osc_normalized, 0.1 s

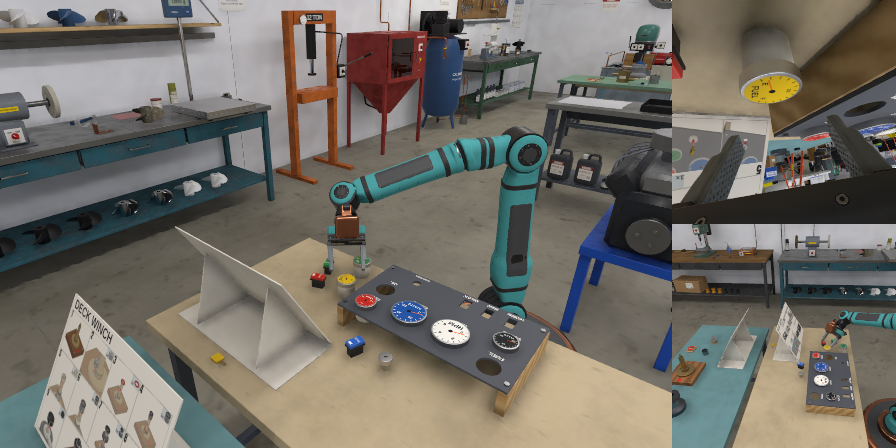R 571 -296 943, 56 52 -65, -68 73 0, 82. Base. Camera 1383 393 1603, -67 -60 -44, -66 75 -1

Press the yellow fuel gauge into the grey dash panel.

[-0.007, -0.004, -0.025, -0.006, -0.004, 0.018, -0.48, 0.000, 0.000, 0.000]
